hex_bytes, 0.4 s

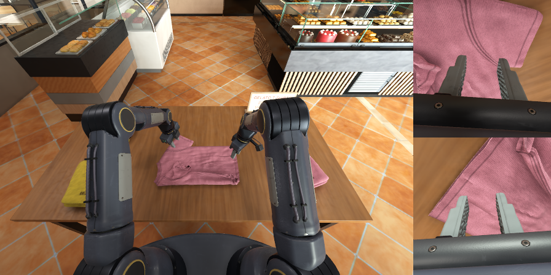R 148 699 500, -15 99 0, -68 -11 -72, 33. L -170 696 577, 9 98 17, 35 -20 92, 38. Base. Head 0 49. Camera 1593, 0 75 66, 100 0 0

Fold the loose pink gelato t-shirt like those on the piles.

6F66B681085C87A52BB218BA95485573D8F5E49A79800800800800800
